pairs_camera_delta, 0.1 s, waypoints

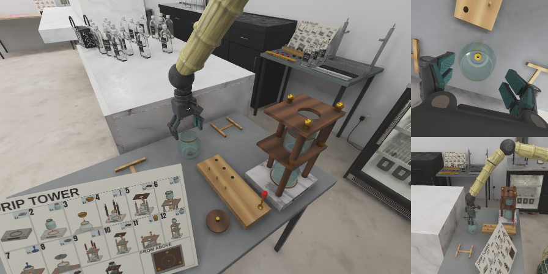R -77 -26 780, 1 76 65, -83 37 -42, 98. Camera 1382, 0 -77 -64

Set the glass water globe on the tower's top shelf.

position x=+6 y=+17 z=+20 rotation rx=+0.3 ry=+0.0 rz=+0.1
